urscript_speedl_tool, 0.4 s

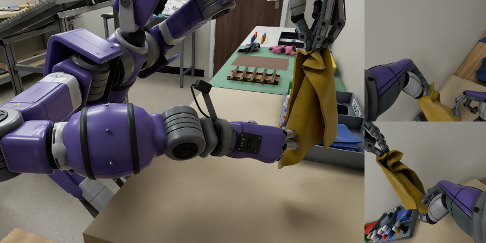R 186 289 526, 49 37 79, 85 0 -52, 26, tips 15 27 125, 24 67 125, 6 67 126, -10 40 66. L 230 108 519, 15 98 -15, -69 21 69, 0, tips 10 -36 125, 18 -49 125, 1 -51 125, -10 -43 56. Base. Camera 455, 0 45 89, 100 0 0

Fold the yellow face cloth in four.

speedl(in_tool([0.003, -0.002, 0.008, 0.00, 0.00, 0.00]), a=5) # right
rq_move(187) # right
set_thumb([0.000, 0.000, 0.000]) # right
set_index([0.000, 0.000, 0.000]) # right
set_middle([0.000, 0.000, 0.000]) # right
set_ring([0.000, 0.000, 0.000]) # right
speedl(in_tool([0.000, 0.000, 0.000, 0.00, 0.00, 0.00]), a=5) # left
rq_move(255) # left
set_thumb([0.000, 0.000, 0.000]) # left
set_index([0.000, 0.000, 0.000]) # left
set_middle([0.000, 0.000, 0.000]) # left
set_ring([0.000, 0.000, 0.000]) # left
set_base([0.000, 0.000, 0.000])
